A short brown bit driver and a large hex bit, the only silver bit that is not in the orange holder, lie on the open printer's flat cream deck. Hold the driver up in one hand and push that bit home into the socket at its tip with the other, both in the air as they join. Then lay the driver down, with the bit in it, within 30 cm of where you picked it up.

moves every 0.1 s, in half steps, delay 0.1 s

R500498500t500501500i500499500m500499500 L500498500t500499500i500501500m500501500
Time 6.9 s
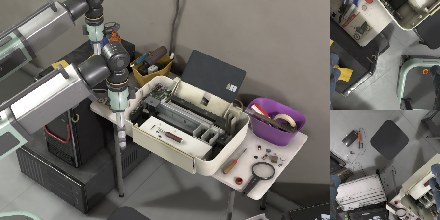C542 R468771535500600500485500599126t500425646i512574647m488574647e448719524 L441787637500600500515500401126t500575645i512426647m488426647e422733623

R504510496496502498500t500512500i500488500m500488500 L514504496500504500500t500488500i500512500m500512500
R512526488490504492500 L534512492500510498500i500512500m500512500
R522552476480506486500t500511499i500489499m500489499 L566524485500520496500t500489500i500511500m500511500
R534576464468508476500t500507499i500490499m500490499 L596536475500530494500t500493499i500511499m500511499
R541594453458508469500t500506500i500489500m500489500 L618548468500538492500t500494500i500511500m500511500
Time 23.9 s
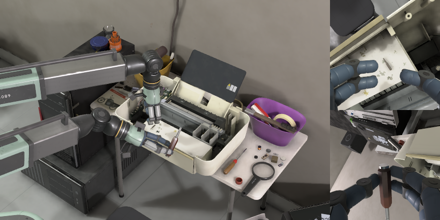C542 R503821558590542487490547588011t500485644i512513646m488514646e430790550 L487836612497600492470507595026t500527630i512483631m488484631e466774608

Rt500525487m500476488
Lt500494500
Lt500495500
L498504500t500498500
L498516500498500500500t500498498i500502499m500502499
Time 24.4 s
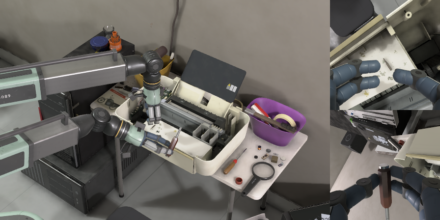C542 R503821558590542487490547588011t500485644i512513646m488514646e430790550 L487837612496600492471507595015t500518630i512486631m488486631e466774608

L498530500t500498500i500500499m500500499
L498540498498502500500t500498500m500499500
L498542498i500499500m500499500
L498540498
L500534500
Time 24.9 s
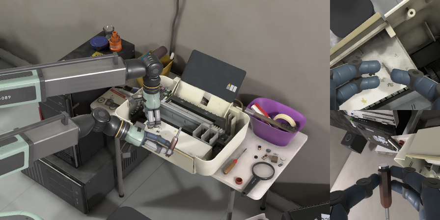C542 R503821558590542487490547588011t500485644i512513646m488514646e430790550 L487842612496600491472508596012t500515630i512486630m488486630e466779608

L500528500
L500518500
hold
hold
hold
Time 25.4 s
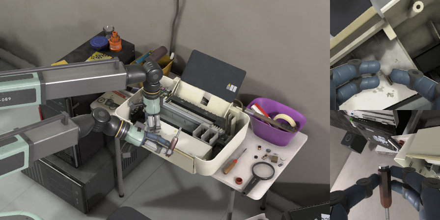C542 R503821558590542487490547588011t500485644i512513646m488514646e430790550 L487848612496600491472508596012t500515630i512486630m488486630e466784608

hold
L500500498
hold
hold
L500502498
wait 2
Lt500495500i500505500m500504500
L500502500
Lm500504500
Lt500497501i500505500m500505500
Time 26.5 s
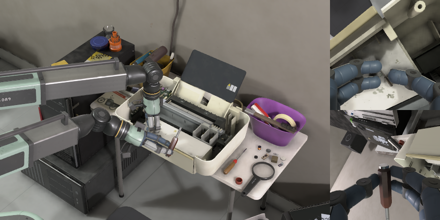C542 R503821558590542487490547588011t500485644i512513646m488514646e430790550 L487848612496600491472508596006t500511629i512489630m488488630e466784608

Li500505500
Lt500497501i500505500m500504500
Lt500497501m500504501
Lt500501500i500501500m500500501
Lt500499499i500502499m500501499
